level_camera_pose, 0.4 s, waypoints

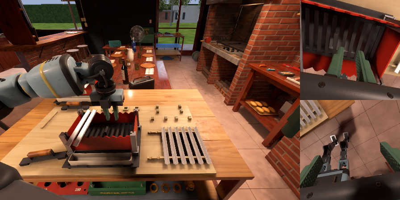R 338 192 154, 0 100 0, 96 0 -29, 110. L -156 348 386, -1 100 0, 100 1 1, 24. Base. Head 17 34. Camera 525, 0 57 82, 100 0 0
R585548289500600500596500471110 L461587346499600500600501501024 B500500500 E500500

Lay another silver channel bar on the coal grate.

R585548288500600500596500471110 L499589351500600500600500501024
